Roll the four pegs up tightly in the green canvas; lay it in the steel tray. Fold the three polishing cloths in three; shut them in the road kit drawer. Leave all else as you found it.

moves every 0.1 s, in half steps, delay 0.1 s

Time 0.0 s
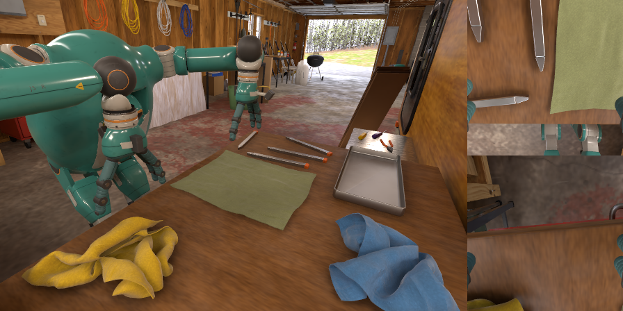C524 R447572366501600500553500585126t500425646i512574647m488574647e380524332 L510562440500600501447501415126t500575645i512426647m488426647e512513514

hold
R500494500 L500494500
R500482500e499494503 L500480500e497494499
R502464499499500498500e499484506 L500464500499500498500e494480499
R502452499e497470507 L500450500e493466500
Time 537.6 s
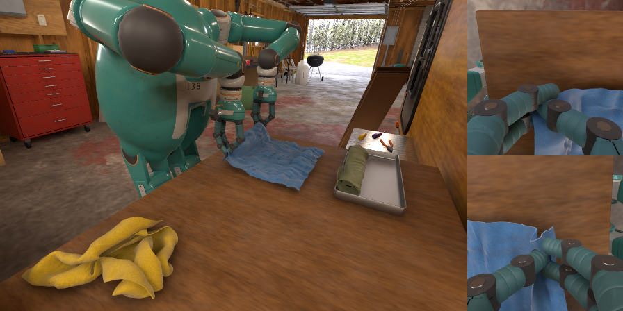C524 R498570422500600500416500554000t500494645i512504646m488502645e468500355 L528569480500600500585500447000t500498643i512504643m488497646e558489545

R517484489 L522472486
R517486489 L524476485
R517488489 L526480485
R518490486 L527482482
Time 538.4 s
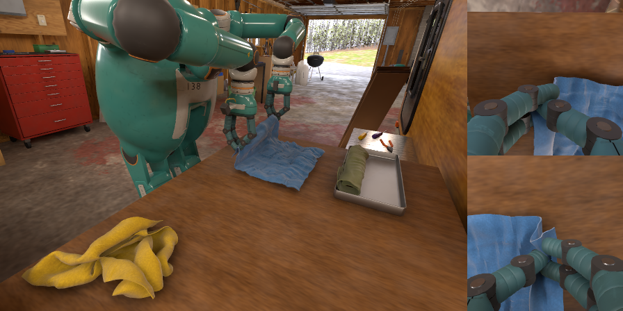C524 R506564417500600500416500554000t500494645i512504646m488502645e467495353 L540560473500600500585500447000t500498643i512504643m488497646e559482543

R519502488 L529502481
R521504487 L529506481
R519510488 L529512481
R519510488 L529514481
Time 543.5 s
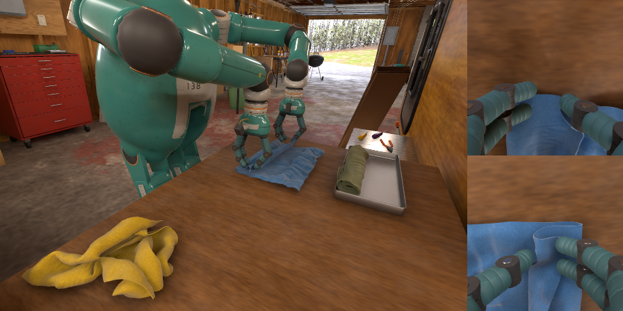C524 R514575410500600500416500554020t500481645i512518647m488518647e467500355 L550577466500600500585500447023t500522646i512484646m488480647e560491535

R500498500 Lt500489496i500508497m500508497
L500498500t500490496i500508497m500508497
R500498500 Lt500496499i500504499m500504499
R500498500 L500496500t500506503i500493502m500495502
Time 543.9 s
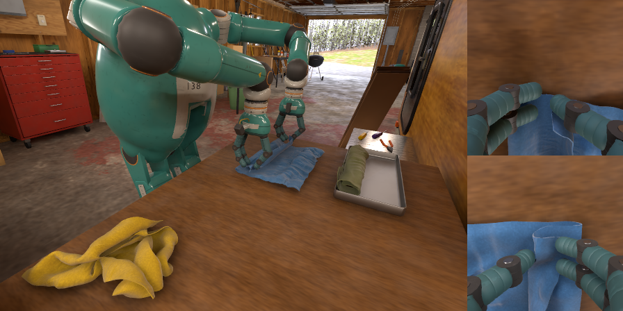C524 R514575410500600500416500554019t500482645i512518647m488517647e467500355 L550576466500600500585500447006t500512643i512490644m488488644e560491535

R500496500t500496500i500503500m500504500 L500496500t500511503i500489502m500491502
R500488500 L500488500t500510502i500489502m500491502
R502480499i500503500m500503500 L501480502
R502474499 L503472501
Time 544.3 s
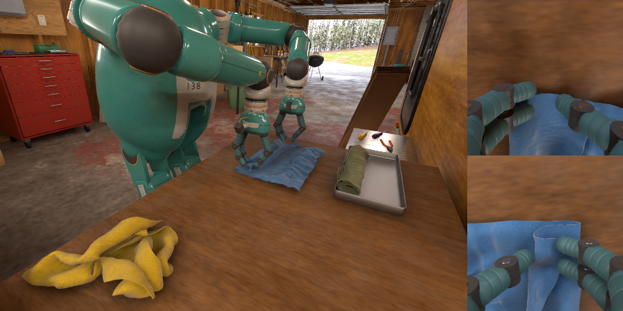C524 R514574410500600500416500554023t500479645i512519647m488520647e467499354 L550575466500600500585500447021t500520645i512482646m488481646e560491536

R504470498 L504466498
R510468493 L508466492
R517470489 L514470487
R525470483 L521472478
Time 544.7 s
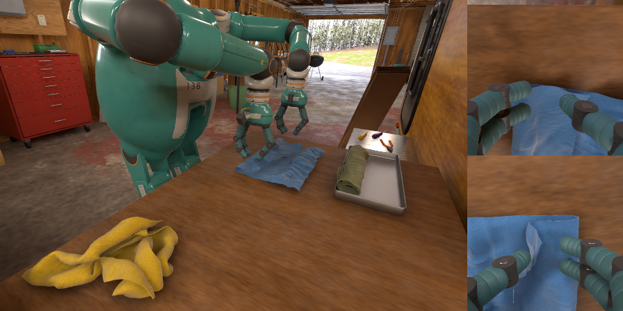C524 R516567410500600500415500553026t500478645i512521647m488521647e468496354 L551568466500600500585500447026t500522645i512479647m488479647e560487536

R531470480 L526472474
R527476482 L525478476
R522484486 L519484479
R514490492 L511492489
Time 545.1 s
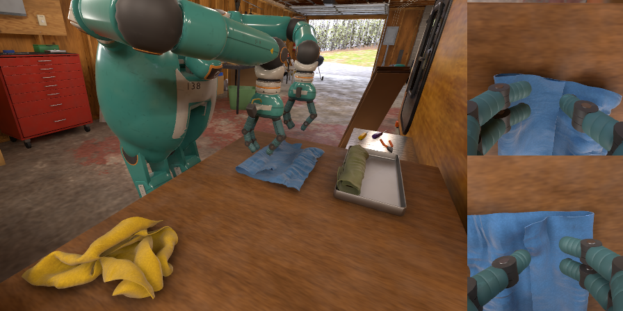C524 R521561406500600500416500554026t500478645i512521647m488521647e468492354 L556563461500600500585500447026t500522645i512479647m488479647e561485533

L503496497
hold
hold
R508502494 L505502496
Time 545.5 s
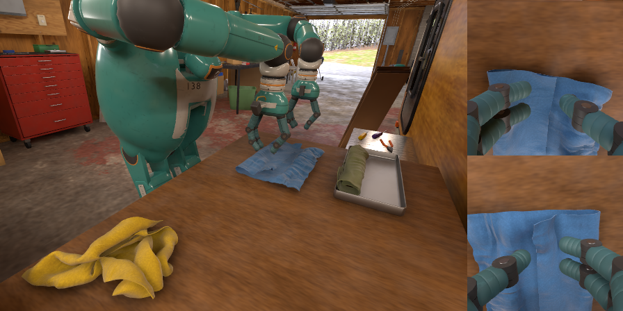C524 R523560405500600500416500553026t500478645i512521647m488521647e469492354 L558561459500600500585500447026t500522645i512479647m488479647e561484532

R516504487 L512504488
R523508482 L516508480
R527510478e507498506 L518508477
R531512476 L522510475
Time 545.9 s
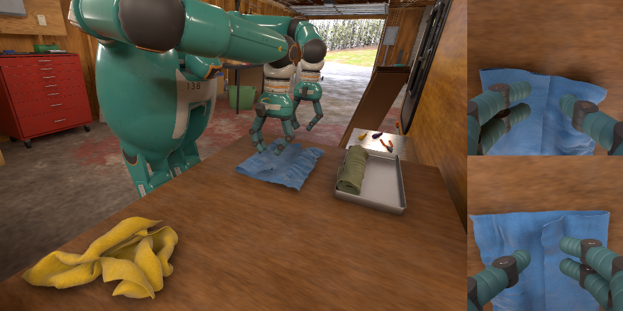C524 R526561403500600500416500553026t500478645i512521647m488521647e469492355 L560562457500600500585500447026t500522645i512479647m488479647e562485529

R533512475 L521512474
R531518476 L521516474
R528518475 L520516476
R526518478 L517518480
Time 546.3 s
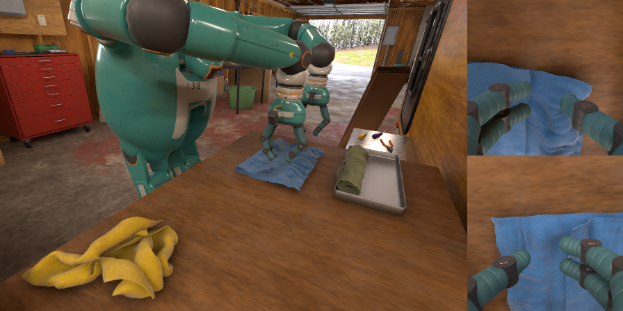C524 R533564397500600500416499553026t500478645i512521647m488521647e471493357 L564565451500600500585500447026t500522645i512479647m488479647e562488524

R522520484 L515518483
R517522489 L510522487
R511526491 L507526491
R508534494 L505534491e500512485
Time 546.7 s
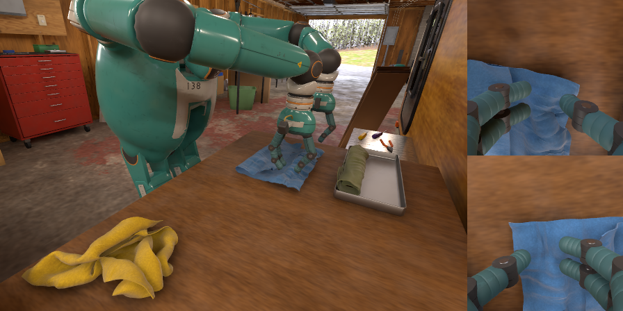C524 R538568393500600500416500553026t500478645i512521647m488521647e473496359 L568569448500600500585500447026t500522645i512479647m488479647e562491519

R507538495 L506538493
R505534496 L502536495
R503524497499500498500 L503528497
R501514497 L500516500
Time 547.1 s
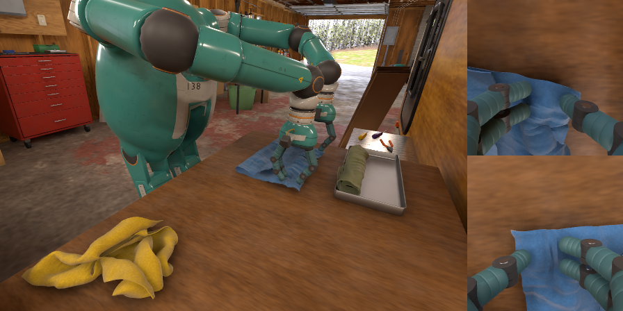C524 R539576392500600500416500553026t500478645i512521647m488521647e474500360 L569577446500600500585500447026t500522645i512479647m488479647e562494516

R500506500 L500506500
hold
L500500500
hold
R500502500 L500502500
R500506500 L500506500
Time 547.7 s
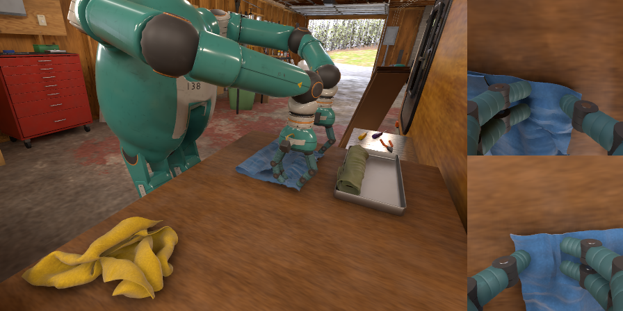C524 R540578392500600500416500554026t500478645i512521647m488521647e474501360 L569579446500600500585500447026t500522645i512479647m488479647e562496516

R500508500 L500508500
R500510500 L500508500
hold
Rt500504500i500496500m500496500 L500508500t500496500i500503500m500504500
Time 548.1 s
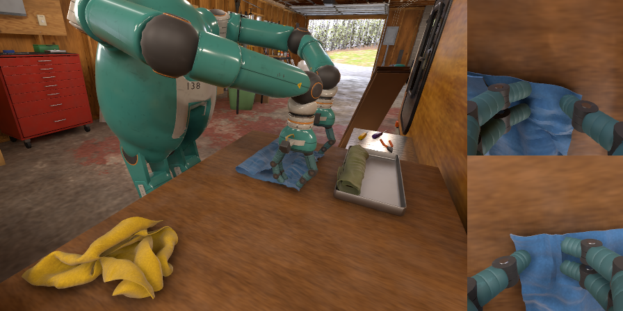C524 R540578392500600500416500554026t500478645i512521646m488521647e474502361 L569579446500600500585500447026t500522645i512479646m488479647e561496516

R500508500m500495500 Li500504500m500505500
Rt500504500i500496500m500495500 Lt500496500
Rt500504500i500496500m500495500 Lt500496500i500504500m500504500
R499506498t500504500i500496500m500495500 L501506502t500496500m500504500
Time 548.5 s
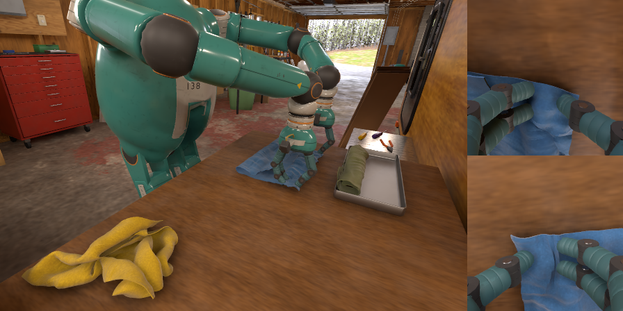C524 R540578392501600500416500554019t500481645i512517646m488517647e474502361 L569580446500600500585500447019t500519645i512483646m488483646e562496516

Rm500495500 L501504502t500496501i500503501m500504501
Rt500504500i500496500m500495500 Lt500496501i500503501m500504501
Rm500495500 Lt500496500i500504500m500505500
Rt500503501i500497501m500495500 Lt500495500i500505500m500506500
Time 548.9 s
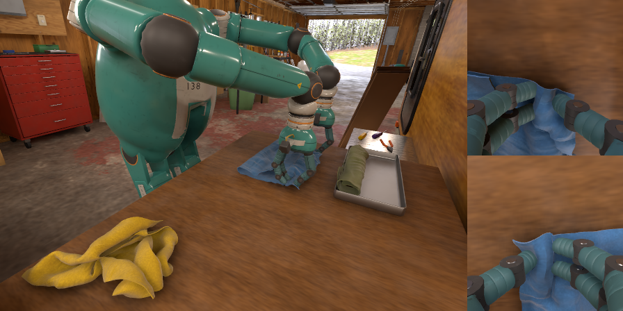C524 R540578392501600500416500554010t500485645i512513646m488511646e474502360 L569579446500600499585500447011t500514646i512486646m488487647e562496516

Rt500503501i500497501m500496500 Lt500495500i500504500m500506500
Rt500504500i500496500m500495500 Lt500495500i500504500m500505500
Rt500505500i500495500m500495500 L501506502t500495500i500504501m500506500
Rt500505500i500495500m500495500 L501508502t500494499i500504500m500506499
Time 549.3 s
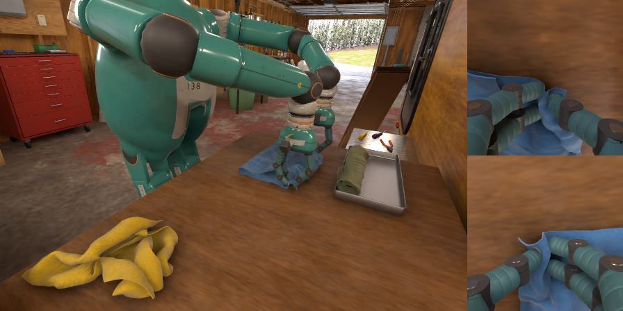C524 R540578392501600500416501554003t500489645i512510647m488507647e474502360 L569579446500600499585500447001t500510646i512490646m488492647e562496516

Rt500502500i500496500m500495500 Lt500499499i500505500m500507499
Rt500499500i500495500 L501508502i500506499m500502499
Ri500494499 Lt500499499i500506499
Ri500494499m500498499 Li500502499m500503499
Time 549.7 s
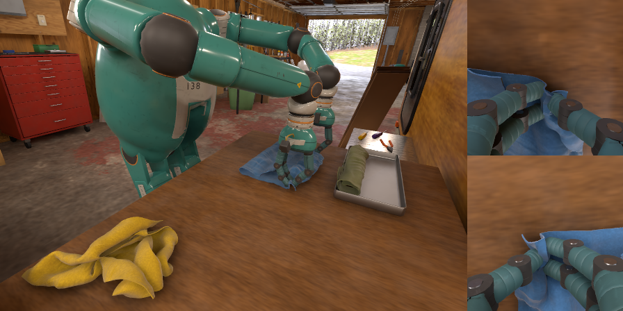C524 R540578392501600500416501554000t500490646i512506647m488504648e474502360 L569579446500600499585500447000t500510646i512494647m488495648e562496516

Rt500512495i500492496m500490495 L501506502t500487494i500509496m500511495
Rt500523488i500485491m500483490 Lt500477487i500516491m500519490
Rt500530482i500479487m500477486 Lt500470481i500522487m500524486
L500506500t500472482
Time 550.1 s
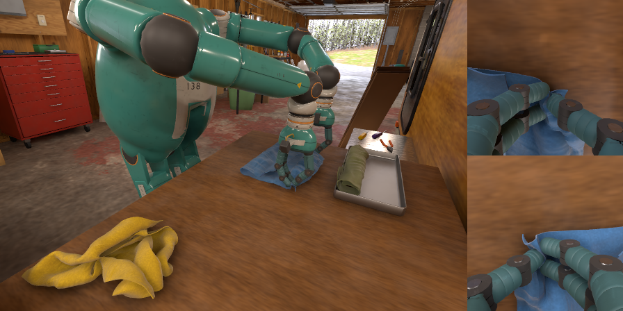C524 R540578392501600500416501554000t500490646i512503647m488502647e474502360 L569579446500600499585500447000t500509646i512496646m488496647e562496516

Lt500472483i500520489m500523487
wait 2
R498500501 L499500503
R498494501 L499494503
R498486501 L498486501
R498482501 L498480501
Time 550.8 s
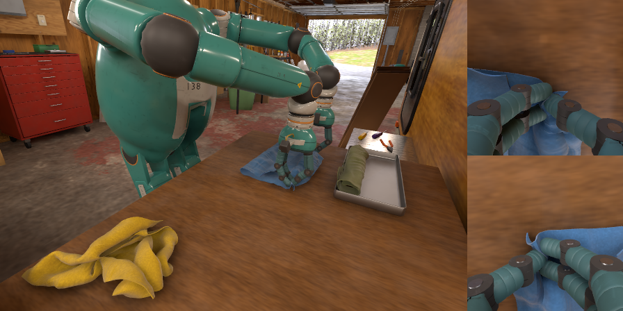C524 R539578392500600500416500554000t500493645i512503646m488501646e474501360 L569579446500600500585500447000t500507645i512498645m488496646e562496516

R496484502 L496484502
R496490502 L497490503
R498494501 L501494502
L500498500
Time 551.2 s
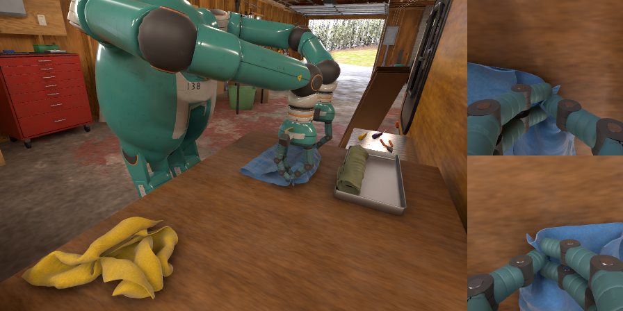C524 R539574392500600500416501554000t500493645i512503646m488501646e473499359 L568576446500600499585500447000t500507645i512498645m488496646e562494517

hold
hold
L500502500
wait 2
R500502500 L500504500
hold
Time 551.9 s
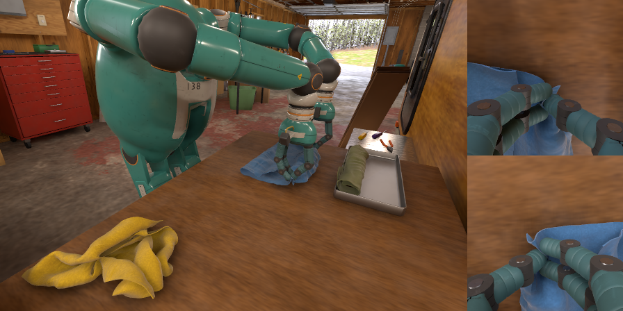C524 R539573392500600500416500554000t500493645i512503646m488501646e473499359 L568575446500600500585500447000t500507645i512498645m488496646e562494517

hold
hold
R495492504 L495492504
R490480507 L492486506
R486472508 L489480509502500499500
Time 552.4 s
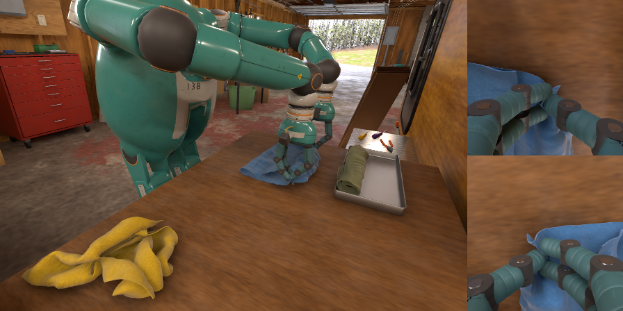C524 R539573392500600500416500554000t500493645i512503646m488501646e473499359 L568575446500600500585500447000t500507645i512498645m488496646e562493517

R482474510501500502500 L487480510
R479478513 L488484512
R478482516 L486488513
R477486516 L484492513
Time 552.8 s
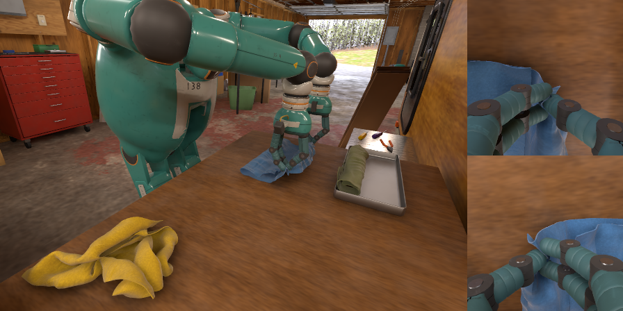C524 R535567395500600500416500553000t500493645i512503646m488501646e472496357 L565571449500600500585500447000t500507645i512498645m488496646e562491520

R475488517 L484492513
R475494517 L482496514
R475500517 L481500512
R475506517 L484506513
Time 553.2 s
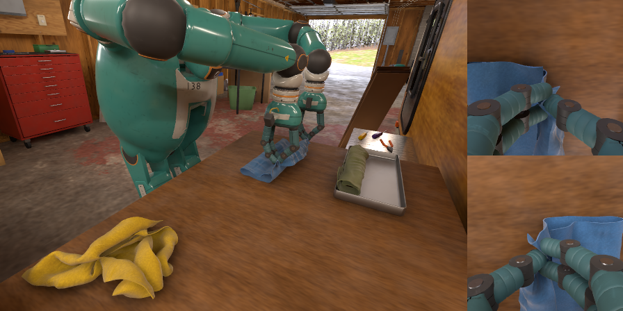C524 R529565399500600500416500553000t500493645i512503646m488501646e470495355 L562569452500600500585500447000t500507645i512498645m488496646e562489523

R475510517 L484508513
R477514516 L484510513
R478518514e496502500 L485512511
R481522512e497506499 L489514509
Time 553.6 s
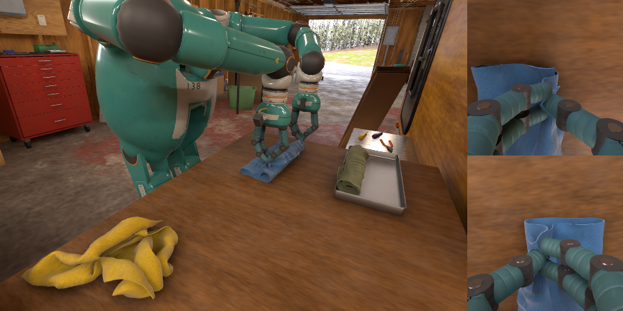C524 R524567402500600500415500553000t500493645i512503646m488501646e468496354 L558570454500600500585500447000t500507645i512498645m488496646e562490525

R484524509e497512499 L491516508
R488528507 L492520508
R493520505 L496514502
R497514503 L498510501
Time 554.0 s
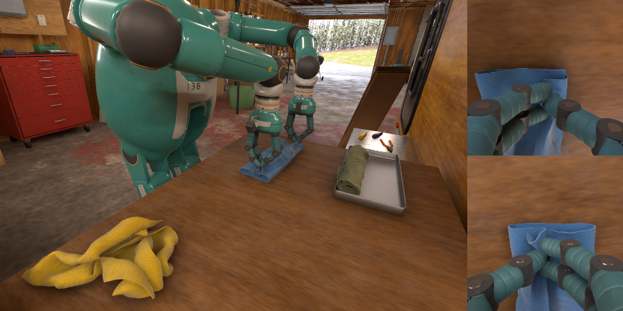C524 R521572404500600500416500554000t500493645i512503646m488501646e468498354 L556574456500600500585500447000t500507645i512498645m488496646e562492526

R498506501
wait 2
Rt500526484i500480489m500479488 Lt500474484i500518490
Rt500518489i500488493m500487492 Lt500481489i500511494m500515492
Rt500503497i500502498m500504498 L498500501t500498497i500496499m500499498
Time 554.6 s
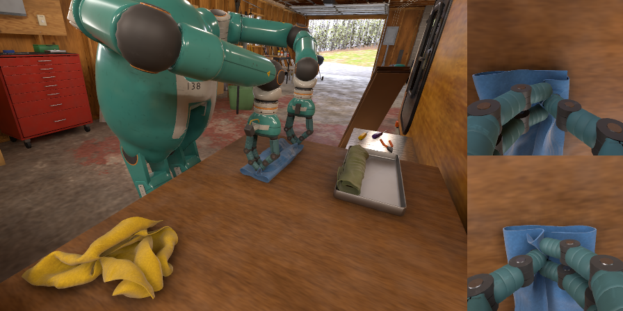C524 R520574405500600500415500553000t500492645i512503646m488501646e467499354 L556575456500600500585500447000t500507645i512498645m488496646e562492526

Rt500491501i500513501m500515501 Lt500509500i500486501m500488500
Rt500488501i500514501m500517501 Lt500512501i500485502m500486501
Rt500488502i500512502m500515502 Lt500512502i500486502m500487501
Rt500495501i500505501m500506501 Lt500505501i500494501m500495501
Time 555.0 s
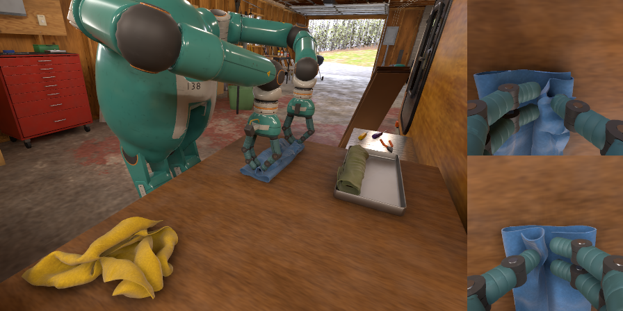C524 R520574405500600500416500553013t500484645i512514646m488514646e467499354 L555575456500600500585500447013t500516645i512486646m488486646e562492526

Ri500501500m500501500 Li500499500m500499500
Rt500501500 Lt500499500
R498498501
Rm500499500 L498498501
R498498501
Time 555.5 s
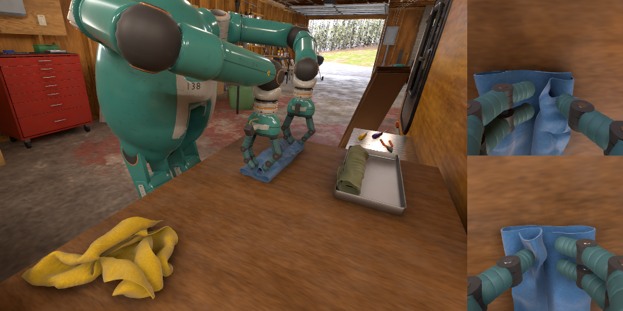C524 R520574405500600500415500553019t500482646i512517647m488518647e467499354 L555575456500600500585500447019t500518645i512482647m488483647e562492526

R498498501t500496500i500504500m500503500 L498498501t500504500i500496500m500496500
R499496503 L496496502
R497494503 L497492503i500497500m500497500
R494490502m500502500 L497490503
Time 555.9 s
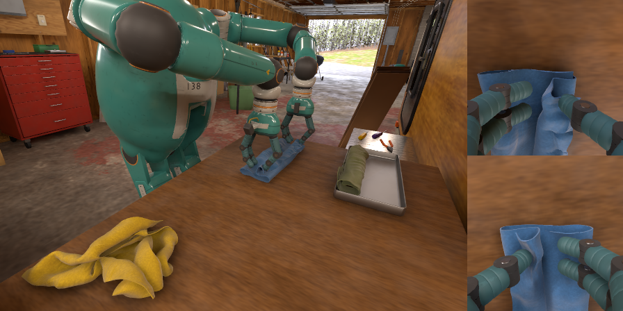C524 R520573405500600500416500553024t500478646i512520647m488520647e467499354 L555574457500600500585500447025t500522645i512480647m488480647e562492527

R494486502 L494488502
R493486505 L493486503
R492488506 L492486506
R488490507 L486488508
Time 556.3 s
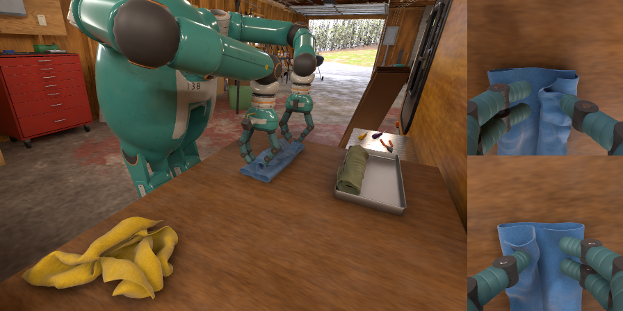C524 R518570406500600500416500553026t500478646i512521647m488521647e467497354 L553571458500600500585500447026t500522645i512479647m488479647e562490528

R484488509 L484490509
R484486509 L485486511
R487482510 L487482510
R489472509 L488472507
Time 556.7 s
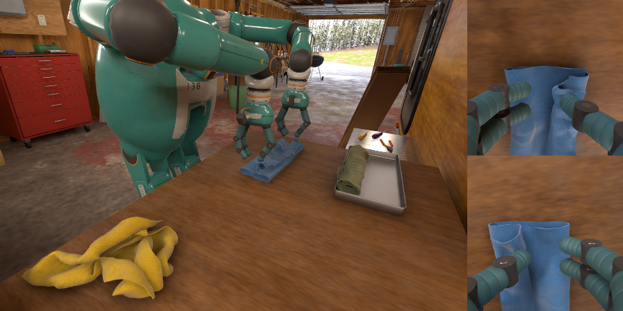C524 R515568408500600500415500553026t500478646i512521647m488521647e466496353 L551569460500600500585500447026t500522645i512479647m488479647e562489530

R490462507 L490462507e499472507
R491460504 L492460506
R494468502 L493468503
R497484503 L496484502
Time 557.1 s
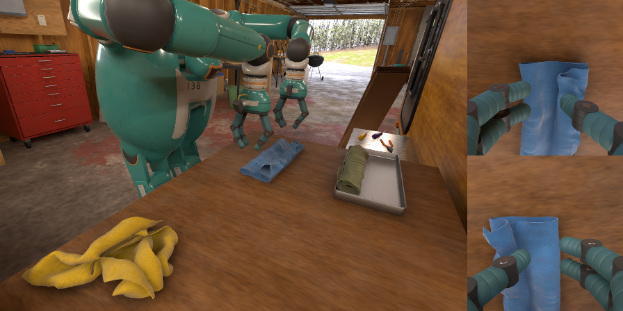C524 R513559409500600500416500554026t500478646i512521647m488521647e466492352 L548561461500600500585500447026t500522645i512479647m488479647e561484532

R501494502 L500494500
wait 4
L500500500
L500498500
hold
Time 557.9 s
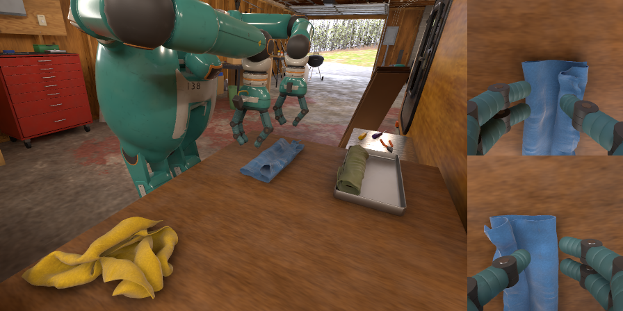C524 R513558410500600500415500553026t500478646i512521647m488521647e466491352 L548559461500600500585500447026t500522645i512479647m488479647e561483532

hold
hold
R510502493t500496500i500505500m500504500 L506502493501502502500t500503500i500496500m500496500
R524504485501500502500 L513504486
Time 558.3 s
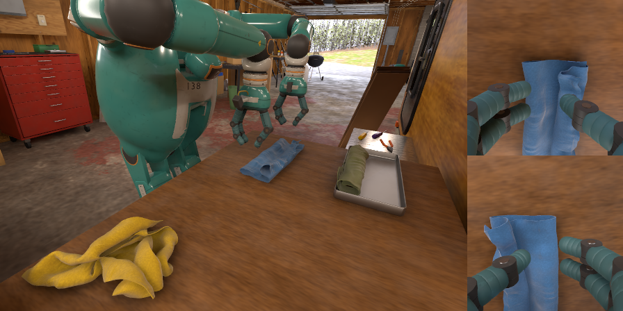C524 R513558410500600500415500553027t500478646i512521647m488521647e466491352 L548559461500600501585500447026t500522645i512479647m488479647e561483532

R533506480502500504500 L519506479502500504500i500497500m500497500
R538508477504500505500m500502500 L523508477504500505500
R542510476504500505500t500499500 L525510476505500507500
R541514474503500507500 L525512476505500507500
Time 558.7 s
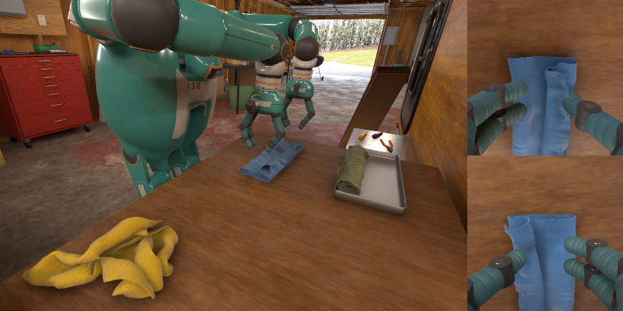C524 R520560405497600502416496553034t500474646i512526647m488525647e467492353 L552560457497600503584504446033t500525645i512476647m488475647e562484528

R538516477503500507500 L523516477503500507500
R533516480505500507500t500499500m500501500 L520518481504500509500t500501500
R522516486505500507500 L513518486506500508500
R514520492506500508500 L508520492506500508500
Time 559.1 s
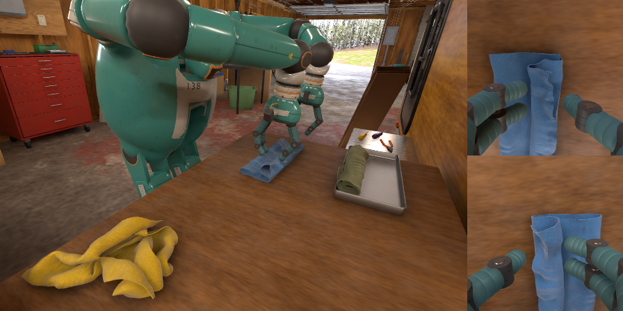C524 R528563400491599506416489553036t500473646i512526647m488526647e471494356 L557564452490599506584512446033t500526645i512476647m488475647e562487521

R506530498507500512500 L503530497506500508500
R502538499508500514500 L502538499507500510500
R500540500508500514500 L500540500507498510500
R499534498507500510500 L500534500505500507500
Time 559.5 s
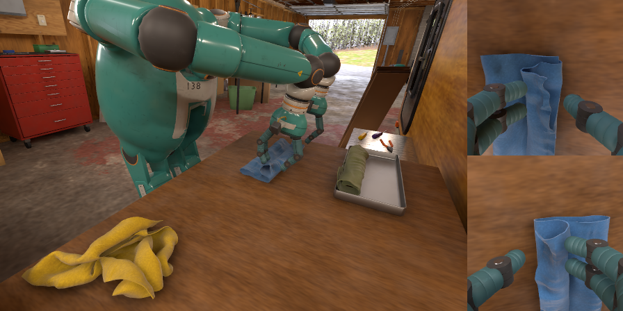C524 R529570400481598511417478552036t500473646i512526647m488526647e474499360 L557571451483598511582521447033t500526645i512476647m488475647e562492517

R500518500504500505500 L500518500503500503500
hold
hold
L501502502
hold
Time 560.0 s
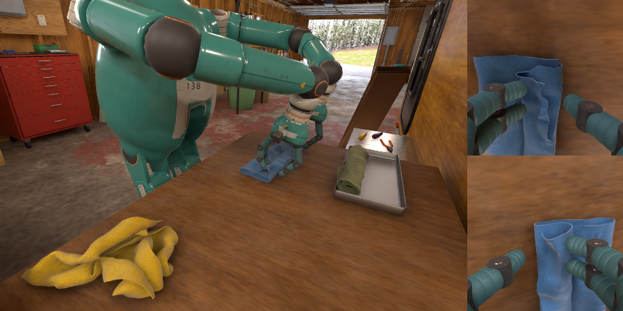C524 R529573400478597514418474551036t500473646i512526647m488526647e475502362 L557574451480597513582524448034t500526645i512476647m488475647e562495514

L500500500
R498502501501500502500t500503499i500498499m500498499 L498498501t500498500i500502500m500502500
R496504502502500506500t500508498i500494499m500494499e504496505 L496498502501500502500t500491497i500507498m500507498
R494504502505500507500t500502500i500499500m500499500 L494498502t500495500i500505500m500505500
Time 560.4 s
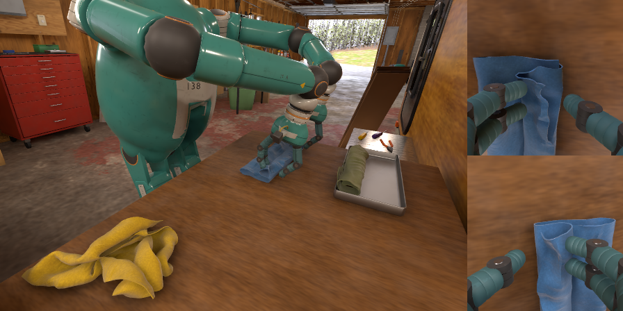C524 R529573400478596514418473551035t500473646i512525646m488526647e475502362 L557574452481597513582523448033t500526645i512476647m488476647e562495515

R495502504505500507500t500509498i500493499m500493499 L493500505t500495499i500504499m500504499
R492502506503500507500t500501501i500498501m500498501 L493502505t500490497i500508498m500509498
R492502506502500506500t500502501i500497501m500496501 L493502505t500500501i500500501m500501500
R492500506502500504500t500502501i500497501m500496501 L493500505t500495499i500505499m500505499
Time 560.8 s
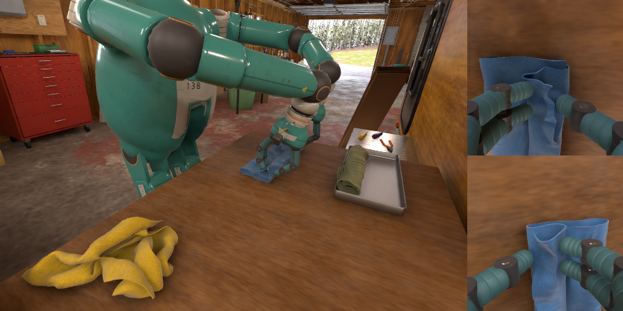C524 R527574401472595517420468550022t500481644i512520646m488520646e476503363 L556574452480597514582524448018t500517644i512482645m488483645e562495515

R492500506t500502500i500498500m500498500 L493500505t500502502i500500501m500500501
R490498507t500510497i500492498m500492498 L493498503t500498501i500503501m500502501
R490496507t500520491i500484494m500484494 L493498503i500502501m500502501
R490494507t500527485i500478490m500478490 L493496503t500497501i500504501m500503501
